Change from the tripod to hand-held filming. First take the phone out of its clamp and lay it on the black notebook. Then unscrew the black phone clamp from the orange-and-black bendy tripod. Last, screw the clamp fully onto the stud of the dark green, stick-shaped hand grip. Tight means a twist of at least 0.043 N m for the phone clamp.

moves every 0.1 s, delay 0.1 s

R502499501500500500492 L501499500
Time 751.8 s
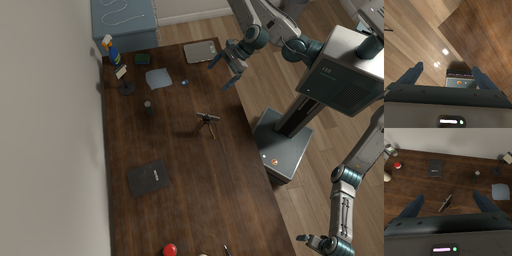C566 R522696390439573470454498589110e539660496 L629785233500600500415500553110e674762304

R500505492499495500500
R498514478498488500484
R497521466497482501500
R497522461495479502477
R501517461493478504500
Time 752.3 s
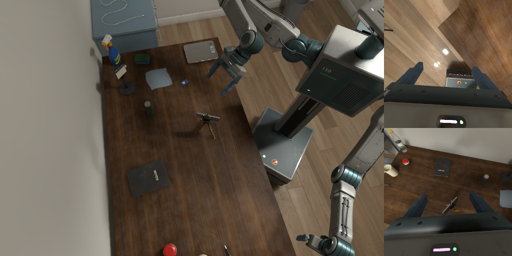C566 R520701383443572460442500582086e534668493 L629785233500600500415500553110e674762304

R505512462492479505491
R507507462491480506500
R509503463490481508493e495516493
R512501465489483508500e494531491
R512501469489485508500e491553479
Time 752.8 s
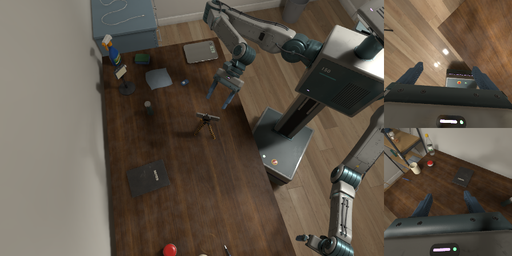C566 R522706364455560434418502558070e524694485 L629785233500600500415500553110e674762304

R511503470490486507500e491576471 L501499501
R509511466490486508500e495586465
R511520461489485509500e504594461
R515530458487485510500e519606458 L502499500
R517537458487487511500
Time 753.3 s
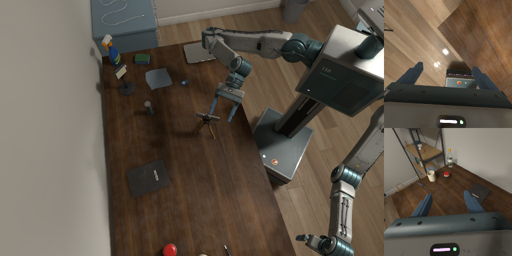C566 R526711350464545418408500540070e522722474 L629785233500600500415500553110e674762305

R520542461487488511500
R524545467488489511500
R532546476488488511500 L501499501
R539546484488486510500
R544545493487486510500
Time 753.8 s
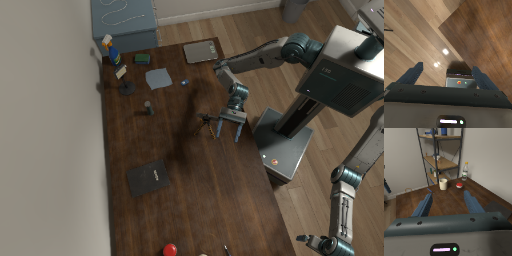C566 R536730335476523406403490523070e542766460 L629785233500600500415500553110e674762304

R544544501485489510500 L501498501
R541541511483495511500
R536539519482500511500
R529535527483506510500
R522533532485511509500
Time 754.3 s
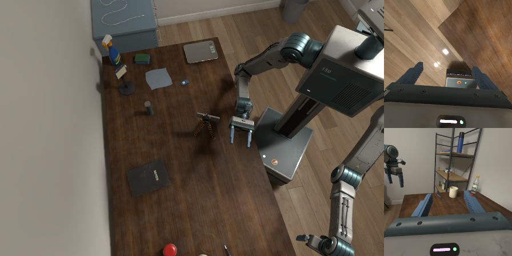C566 R553750337484497401404479516070e576786471 L629785233500600500415500553110e674762304

R515529537487515503500
R511526539488516498500
R509523542488516493500
R507522544489517492500
R505520546492519494500
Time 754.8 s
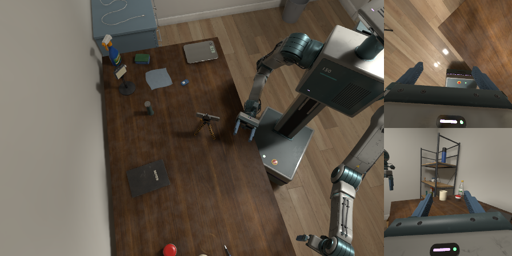C566 R559762353463479410410484541070e612787485 L629785233500600500415500553110e674762304

R502516544495520499500
R496505536495521503500
R488493526495521505500
R481484518494522504500
R477482514495522503500
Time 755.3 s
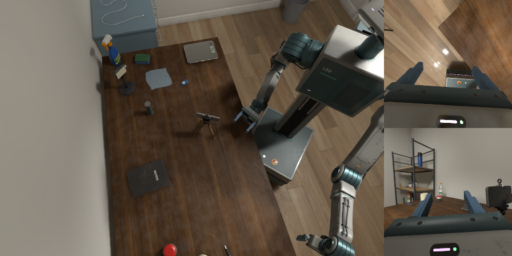C566 R557765370436470430429489570070e636782488 L630785233500600500415500553110e674762304

R475485514497523501500
R476489515499523499500
R477495516501522496500
R479500515502521493500
R481506514504520491500
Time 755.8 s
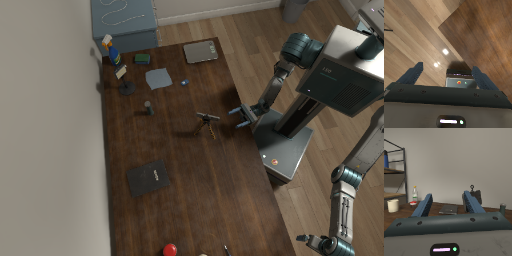C566 R547761376417470453453491588070e640786479 L629785233500600500415500553110e674762304

R483511512506519489500
R486515509508517487500
R489519507509514485500
R493522503510511483500
R496524500511509483500
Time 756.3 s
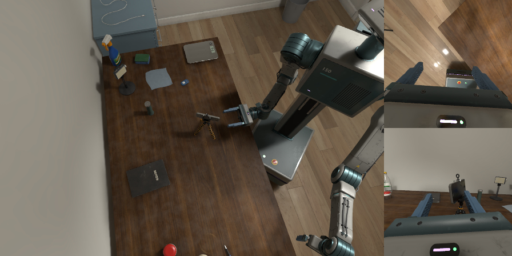C566 R540767380404490474475488596070e644790468 L629785233500600500415500553110e674762304

R499518499508505487500
hold
hold
R500499501
hold
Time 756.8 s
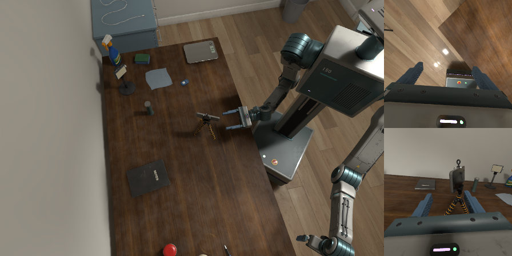C566 R540773379402506479479483596070e646791461 L630785233500600500415500553110e674762304

hold
hold
R501498501
hold
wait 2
R490500503501508501490
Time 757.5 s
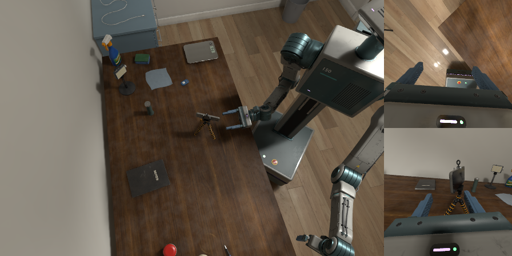C566 R540773379402505479479483596070e646791461 L630785233500600500415500553110e674762304

R479502505501515502484
R471503505501520503500
R469503506500521504500
R470503507500521504500
R472502507500520504497
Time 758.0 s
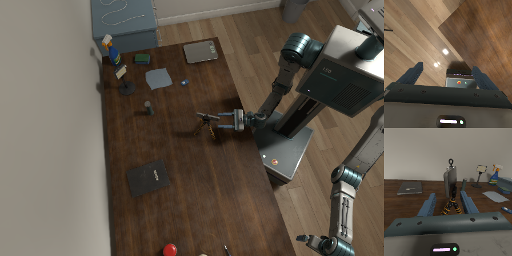C566 R530774381400502502502481598054e636796453 L629785233500600500415500553110e674762304

R473501507501517503500
R474500507500512502500
R474499507500507500500
R476498506500503500500
R484498504
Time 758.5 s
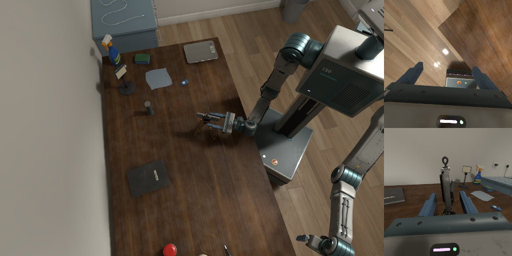C566 R518775384403498522522481596051e618799446 L629785233500600500415500553110e674762304

R493499503
hold
hold
hold
R500499500500500500460
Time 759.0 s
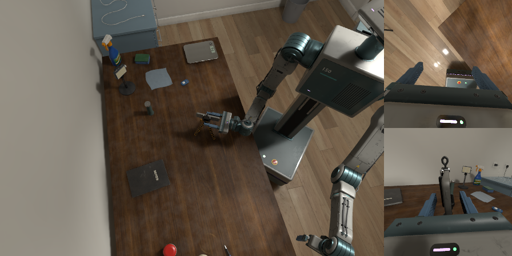C566 R515775384403498523523481595051e612799448 L629785233500600500415500553110e674762304

R500499501500500500460
R500499501500500500460
R501498501
hold
R501499500500500500467
hold
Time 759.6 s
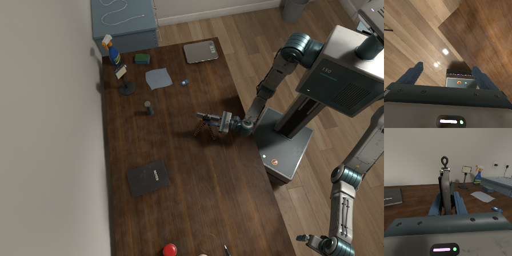C566 R515775384403498523523481595024e612799448 L629785233500600500415500553110e674762304

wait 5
R501486500 L487490506500505505487
R500473499499499501500 L473480511500511510475
R498462492499497504500 L461472516499515514500
R496461485499495507500 L460471517499516514462
R494463473499491511500 L459471517500515514500
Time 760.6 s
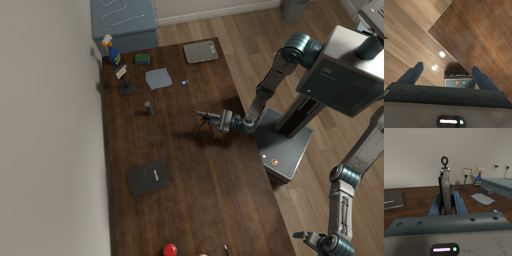C566 R514768383402497521522481596024e610799446 L622780236491600501421493561101e671762305

R493464463498488514500 L460471516500515514483
R494466456498485516500 L460471516500515515500
R496466453499484517500 L460470517500516515500
R499467451499483517500 L460470518500516515500
R501468449500483516500 L460470518500516514500
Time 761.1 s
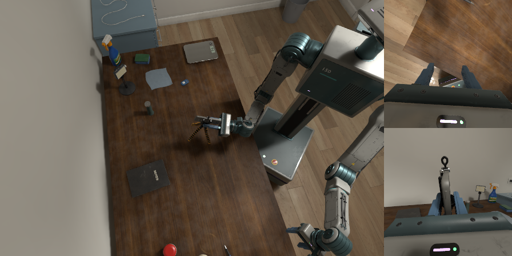C566 R511753368403478505508486599024e607800438 L604768243471595505440478577062e665758306

R503470448501482515500 L460470518500516514500
R505472446502481514500 L461470517500515514500
R508474445503480513500 L461470518500515515500
R511477445504480512500 L461469518499515515500
R513479444505480511500 L462469519499516515500
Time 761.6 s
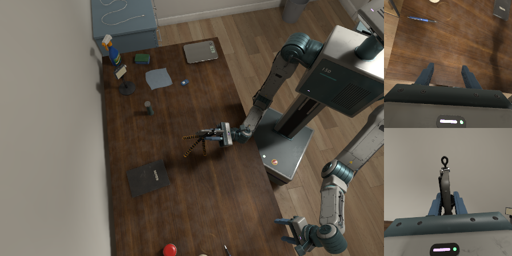C566 R513740342413456477482484597024e603799426 L584754251452586515469467589062e657750307

R514481444506480511500 L464471518500515514500
R516485443507479510500 L475479513500510510500
R517488443508479509500
R519492444509479507500
R520494445510480506500
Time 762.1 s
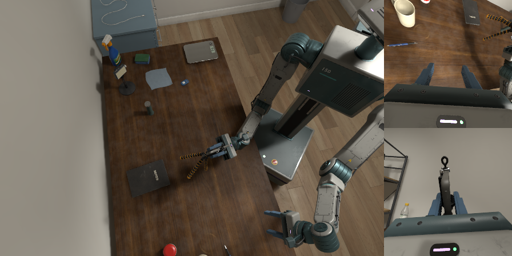C566 R518734317432448449458470586024e600797416 L572745256442578523489465593062e653745306

R521498446511480505500
R522501447512480504500
R523503449512480503500
R524505451512480502500
R525507454513480501500
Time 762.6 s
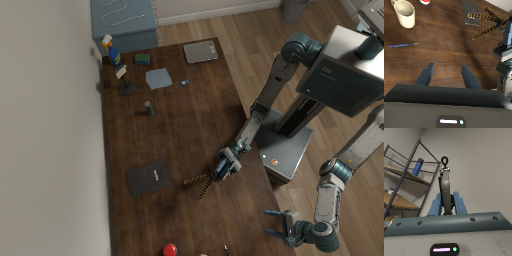C566 R527734294454455423438454564024e596794406 L572745256442578523489465593062e653746307

R525508456514481501500
R525511459515482501500
R524514462516483501500
R523516465517484500500
R522518468518485499500
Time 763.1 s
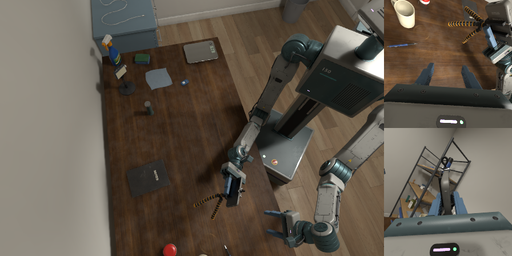C566 R538739275478473406426443534024e593790396 L572745256442578523489465593062e653746307

R522520471519486499500
R521521474519487498500
R519522478519488498500
R517523481520489497500
R515523485521490497500
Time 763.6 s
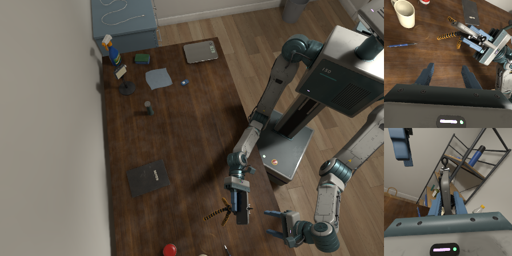C566 R546749263497501400420440502024e591785387 L572745256442578523489465593062e653746307

R514523488521491497500
R512523491521492497500
R511521494520494497500
R507514497515496497500
R504506499
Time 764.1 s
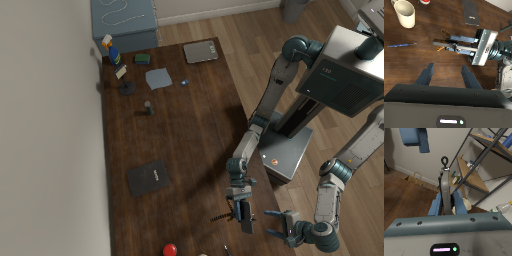C566 R551759258509529405419447476024e589781381 L572745256442578523489465593062e653746307

hold
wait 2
R501497501
hold
R501497502 L501498501
R502497502 L502497502
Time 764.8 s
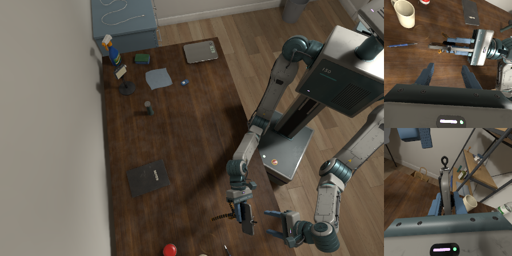C566 R552761257511536407419450471024e588780379 L572745256442578523489465593062e653746307

hold
hold
L501498501
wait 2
L493508504500501500497
L484518506
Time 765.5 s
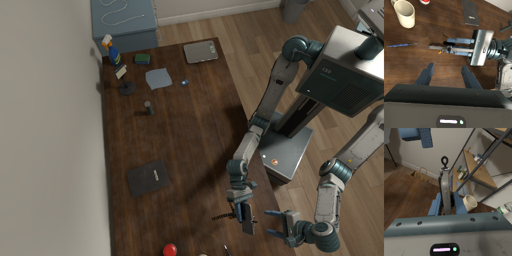C566 R552761258511536407419450471024e588780379 L572745256442578523489465593062e653746307

L478525509
L477526509500500499500
L479523508
R501497501 L481519507
L484514505
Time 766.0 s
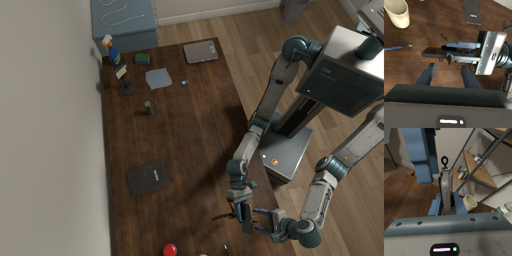C566 R552761258511536407419450471024e588780379 L563755259443579524489464593059e649746310

L486511504
L488505502
L491500500
L495497500
hold
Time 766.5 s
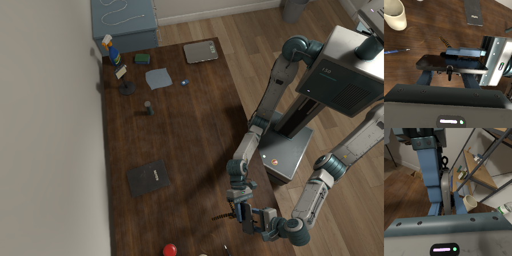C566 R552761258511536407419450471024e588780379 L557759260443579524489464593059e647744311

hold
L502498501500500500460
L502498501500500500460
L501498501500500500460
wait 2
L501498501500500500460
L502498500500500500490
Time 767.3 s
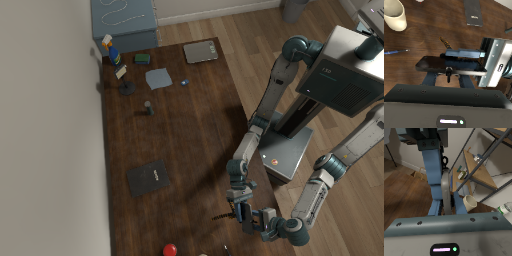C566 R552761258511536407419450471024e588780379 L557759260443579524489464593043e646743311

L502498500500500500490
L502498501500500500490
hold
L501498501
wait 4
R501498501500500501521
hold
hold
hold
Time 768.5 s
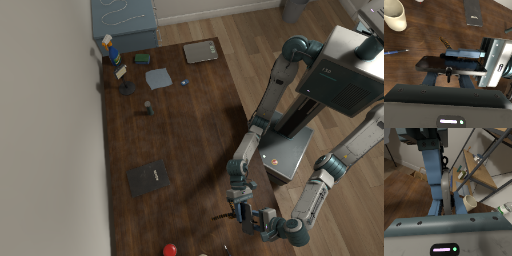C566 R552761258511536407419450471024e588780379 L557759260443579524489464593043e647743311

hold
hold
R500495510
R498489527
R496483543
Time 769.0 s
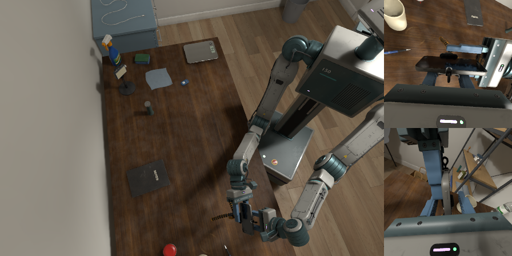C566 R552760259511536407419449471045e588781381 L557759260444579524489464593043e646742311

R495479551
R495479549500500498503
R497482542501501496500
R498486531503502492508 L501499500497503502500
R500490518505504487500 L501499498493508503500
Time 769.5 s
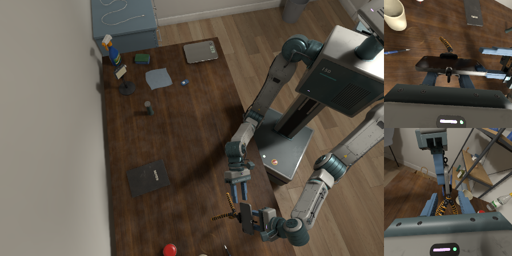C566 R549753277511536407418451471045e583785392 L557759260444579524489464593043e646742311

R501493508507506483507 L501499498490513505500
R502495503507506480500 L501499497488516505500
R503496501508507480506 L501499498488517506500
R502496500508507480500 L501499498488517506500
R503496500508507480507 L501498498488516506500
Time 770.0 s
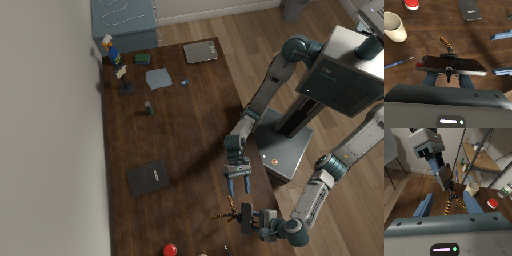C566 R549751282513542410405478476066e578783391 L556760259443579523511479597043e647742310

R503496500508507480500 L501498497487516506500
R503496500508507479506 L501498498489513505500
R503496500508507479500
R503495500508507479503
R503495501508506480500
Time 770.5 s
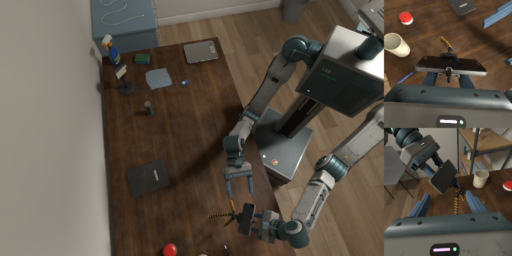C566 R550749281518548414402512486082e576780388 L556760258442578522530495595043e647742310

R503496501508506480500 L501498501500501500500
R502496500507507480500
R503496500508507480500
R503495500508507480500
R503494500508507480500 L502497501
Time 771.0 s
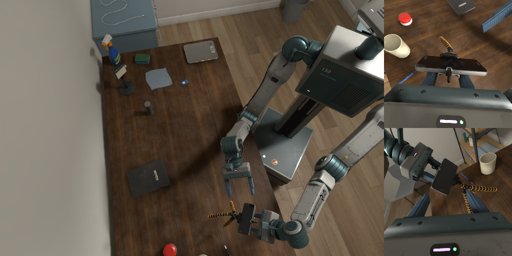C566 R551748281524551418408539497082e573778386 L556760258443579523531495595043e647741310

R503495500507507480500
R503495500508507480500
R504495501508507479500
R504494500508507479500
R504494500507507479500
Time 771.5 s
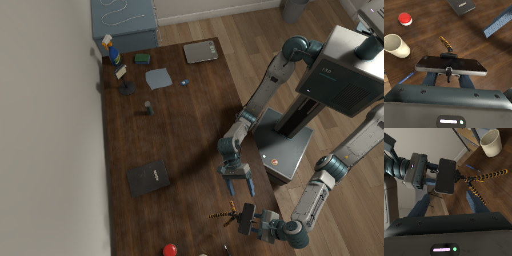C566 R552747281533552421428567514082e570775384 L556760258443579523531495595043e647741310

R503495500506505484500
R502497501504503490500
hold
hold
hold
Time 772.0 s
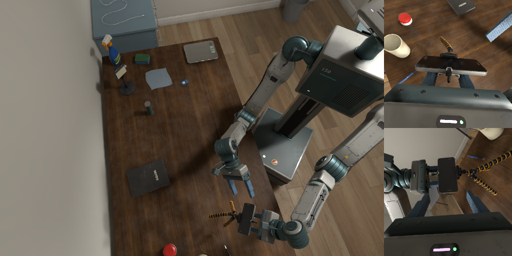C566 R552746281538551423442578523082e569774384 L556760258443579523531495595043e647741310

hold
hold
hold
L502497501
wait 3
R505504492500500500495
R509509483
R513513477
R513512477
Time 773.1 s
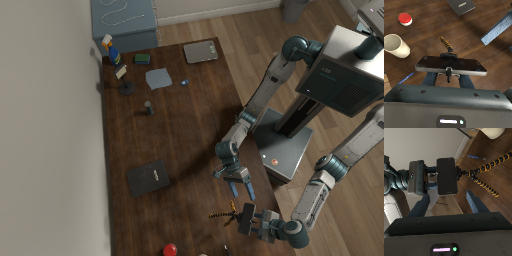C566 R554749276538551423442578523079e572774381 L556760258443579523531495595043e647741310

R511510480499500500500
R510509484
R509508486
R508507487
R506504491
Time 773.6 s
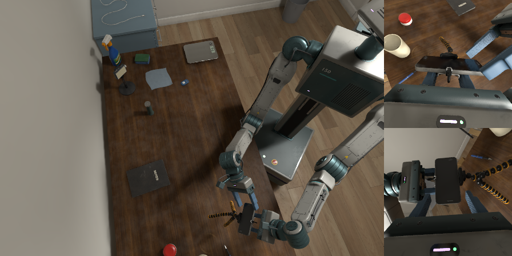C566 R558753269538550422442579522077e577774377 L556760258443579523531495595043e647741310

hold
R502499500
R501499501500500500460
R500499501500500500460
R501498501500500500460
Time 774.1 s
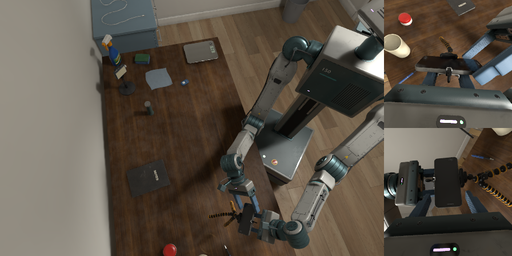C566 R559754267538550422442579522077e579774376 L556760258443579523531495595043e647741310

R501498501
R501498501500500500460
R501498501500500500490
R501498501500500500490
R501498501500500500490
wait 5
R502497501
R504495500
R505494499
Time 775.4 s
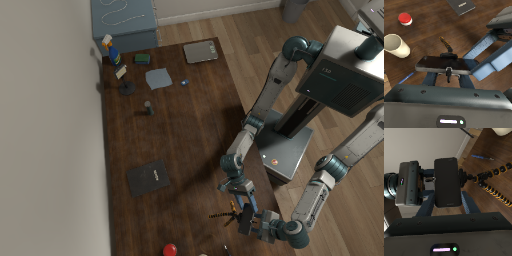C566 R559754267538550423443579523059e578773376 L556760258443579523531495595043e647741310

R506492499
R506492499
R506491499499499501500
R505491500500498506500
R503491500502498511500
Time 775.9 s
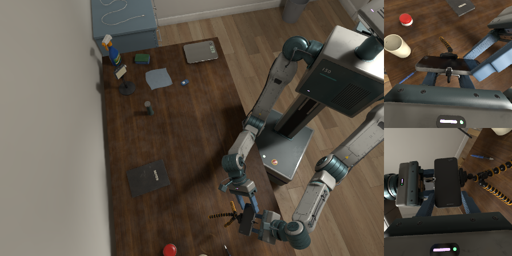C566 R560753267537552423442578525059e580773374 L557759257442578523531495595043e647741309

R502491501503498515500
R501491501504498517500
R501491501504497518500
R501491500504497518500
R501492500504497517500
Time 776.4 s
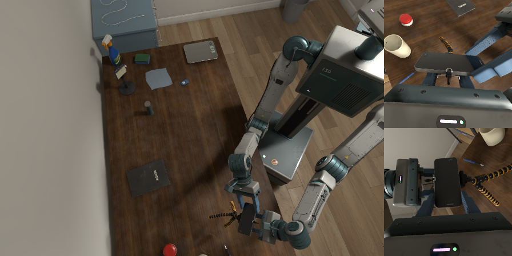C566 R559751267526564427428563529059e582770369 L557759257442578523531495595043e647741309

R501492501503498516500
R499495501502498511500
R498500502500498506500
R496503503
R495506504
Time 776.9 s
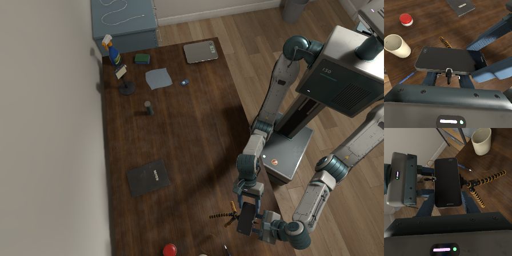C566 R557751267513572432416545531059e586768366 L557759257442578523531495595043e647741309

R495506503
R494505504
R488499505
R482492507
R479484507 L502498501
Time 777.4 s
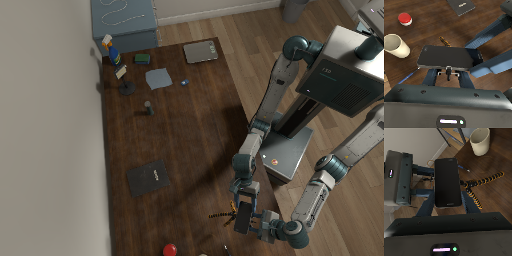C566 R554754269514571431416545529059e584769368 L556760258442578523531495595043e647741310

R479483508
R486488506
R493492503
hold
hold
